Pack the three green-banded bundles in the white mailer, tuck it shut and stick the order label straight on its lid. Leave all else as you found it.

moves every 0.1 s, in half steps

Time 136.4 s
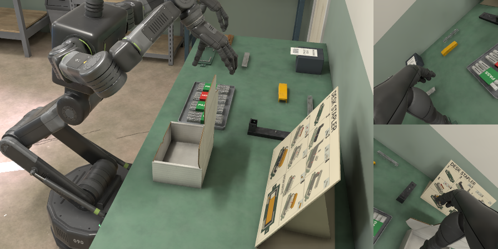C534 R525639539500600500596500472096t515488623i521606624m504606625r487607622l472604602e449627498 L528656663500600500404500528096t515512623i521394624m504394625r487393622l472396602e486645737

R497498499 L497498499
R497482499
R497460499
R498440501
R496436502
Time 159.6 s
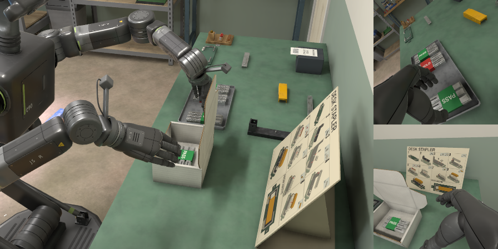C534 R484653456514577562598500478096t515488623i521606624m504606625r487607622l472604602e384648407 L522691570509599492481494402060t515491624i521416625m504416625r487415621l473414609e466636609

hold
hold
hold
L500530496
L499556494
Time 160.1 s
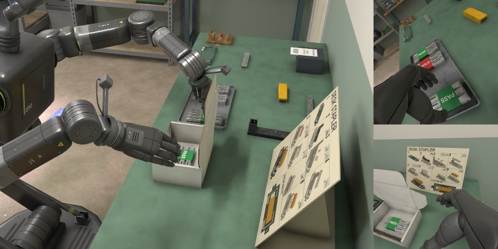C534 R484653456514577562598500478096t515488623i521606624m504606625r487607622l472604602e384648407 L522695569510599492481494402060t515491624i521416625m504416625r487415621l473414609e466637609

L499560494501500502500
L500540496
L501522502
L503512507
L503512507
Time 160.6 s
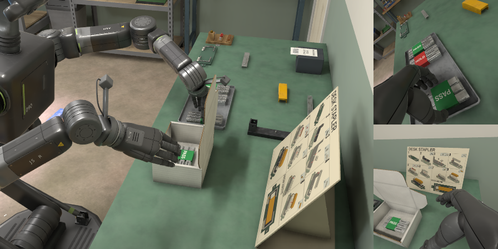C534 R484653456514577562598500478096t515488623i521606624m504606625r487607622l472604602e384648407 L522702570509599492481494402060t515491624i521416625m504416625r487415621l473414609e466642609

L502516504
hold
L502506499
Lt500498500
Lt500499500
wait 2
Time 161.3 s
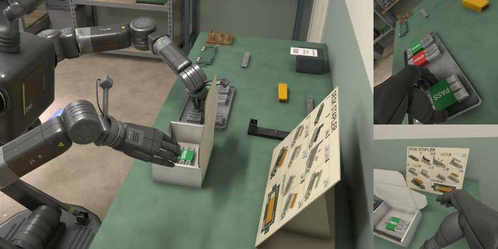C534 R484653456514577562598500478096t515488623i521606624m504606625r487607622l472604602e384648407 L522704571509599492481494402060t515491624i521416625m504416625r487415621l473414609e466643610

Lt500494500i500505500m500505500r500505500l500505500
Ll500509500
Lt500499500i500505500m500505500r500505500l500503500
Lt500499500i500501500m501500500r500505500l500503500
Lt500488499i500505499m500502499
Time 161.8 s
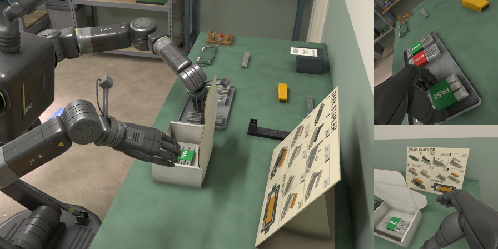C534 R484653456514577562598500478096t515488623i521606624m504606625r487607622l472604602e384648407 L522704571509599492481494402054t515489624i521420625m504420625r487421622l473421610e466643610

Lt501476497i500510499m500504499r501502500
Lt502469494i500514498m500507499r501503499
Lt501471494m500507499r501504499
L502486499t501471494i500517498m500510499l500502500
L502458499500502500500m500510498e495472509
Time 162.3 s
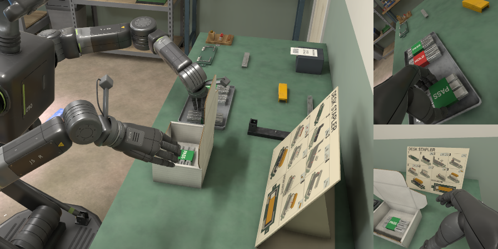C534 R484653456514577562598500478096t515488623i521606624m504606625r487607622l472604602e384648407 L522703571509599492481494402050t516486624i521420625m504420625r488421621l473423610e466643610

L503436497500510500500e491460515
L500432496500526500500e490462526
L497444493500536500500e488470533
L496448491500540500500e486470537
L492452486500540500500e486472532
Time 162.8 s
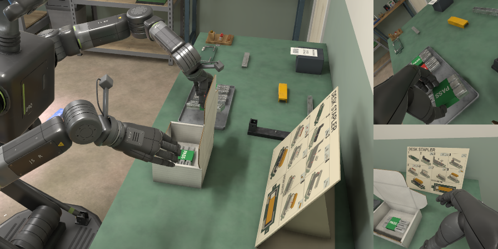C534 R484653456514577562598500478096t515488623i521606624m504606625r487607622l472604602e384648407 L521687569507599490456494410026t516470622i521431624m504426624r488424621l473424610e464634615

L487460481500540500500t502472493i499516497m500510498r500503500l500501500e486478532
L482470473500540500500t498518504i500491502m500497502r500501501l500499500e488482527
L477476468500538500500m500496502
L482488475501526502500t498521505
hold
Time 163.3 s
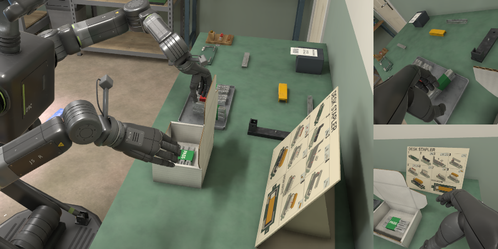C534 R484653456514577562598500478096t515488623i521606624m504606625r487607622l472604602e384648407 L516681564504599489432494427039t515480624i521426626m504426625r488425622l473423610e462630620

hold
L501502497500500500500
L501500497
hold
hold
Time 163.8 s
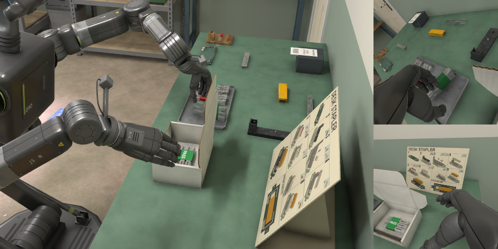C534 R484653456514577562598500478096t515488623i521606624m504606625r487607622l472604602e384648407 L516681564504599488432494427040t515481625i521425626m504426625r488425622l473423610e462630620

hold
L505502502500498500500
L519510518504486498500
L533516536505472498500
L541522543505464498500
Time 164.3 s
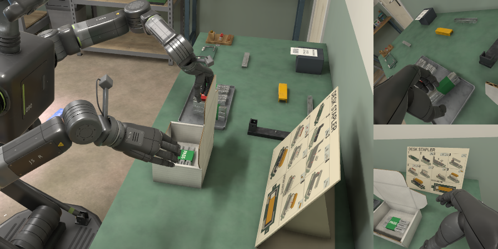C534 R484653456514577562598500478096t515488623i521606624m504606625r487607622l472604602e384648407 L519682568506599491439496421040t515481625i521425626m504426625r488426622l473423610e462631619

L541526543505464498500
L531544535505472498500
L521560523505480496500e505526498
L511564510e504524500
L505554502
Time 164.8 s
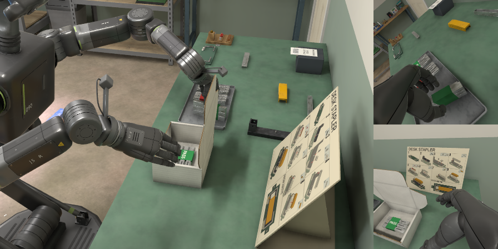C534 R484653456514577562598500478096t515488623i521606624m504606625r487607622l472604602e384648407 L526695576509599496458500409040t515481625i521425626m504426625r488426622l473423610e464637616

L503532497500500500500
L501514497
hold
hold
hold
Lt500493500i500506500m500505500r499505500l500503500
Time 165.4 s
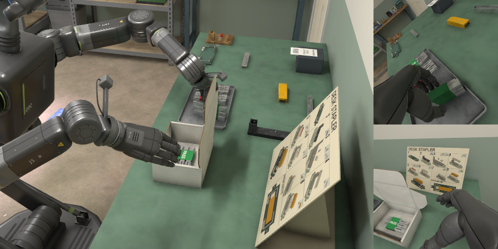C534 R484653456514577562598500478096t515488623i521606624m504606625r487607622l472604602e384648407 L526698576510599496458500409040t515481625i521425626m504426625r488426622l473423610e465639616

hold
Lt500493500i500507500m500505500r500505500l500503500
Lt500494500i500507500m500505500r500506500l500504500
Lt500495500i500506500m500505500r500506500
Lt500495500i500507500m500505500r500506500l500504500
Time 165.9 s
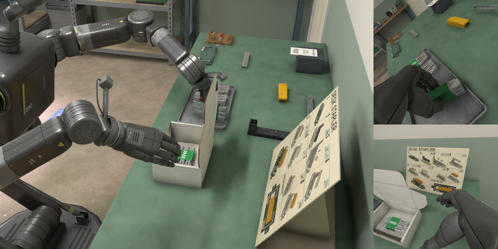C534 R484653456514577562598500478096t515488623i521606624m504606625r487607622l472604602e384648407 L526698576510599496458500409022t515471625i521436626m504434625r487434622l473428610e465639616

Lt500495500i500507500m500505500r500506500l500505500
Lt500495499i500502499m500505500r500506500
Lt500500499m500505500r500506500l500505500
Li500500499m500503500r500500499l500506500
Lt501489497i500508498m500501499r500503499l500510500
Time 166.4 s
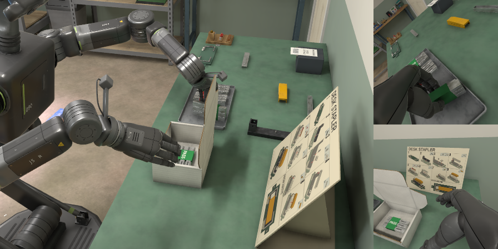C534 R484653456514577562598500478096t515488623i521606624m504606625r487607622l472604602e384648407 L526698576510599496458500409017t515471625i521439625m504440626r487440622l473437610e465639616

Lt502480494i500511497m500502498
Lt502475492i499514496m500504498r501503499
Li499513496r501504499l500502499
L500494500502502499500l500502499
L496486502505504498500i500514495
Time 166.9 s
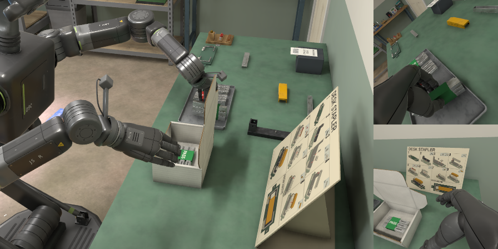C534 R484653456514577562598500478096t515488623i521606624m504606625r487607622l472604602e384648407 L526698576510599496457500410014t516468624i521439626m504440625r488441622l472443609e464638616

L493482503510510493500i500515495
L491488504515518489500
L493494505520522485500
L494500507522524486500
L494502507520524487500
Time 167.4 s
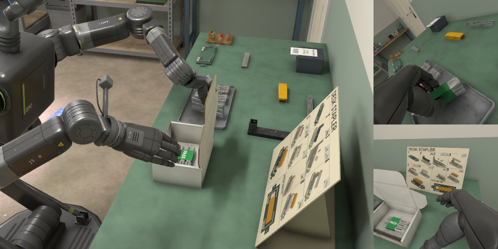C534 R484653456514577562598500478096t515488623i521606624m504606625r487607622l472604602e384648407 L524695579521597509443519420014t516468625i522440626m504440625r488442622l472443609e463636620

L494502507520524487500t499477492l501501500
L494502507520522485500
L493504505521522484500e492490517
L493508505520520485500
L496514500518514486500
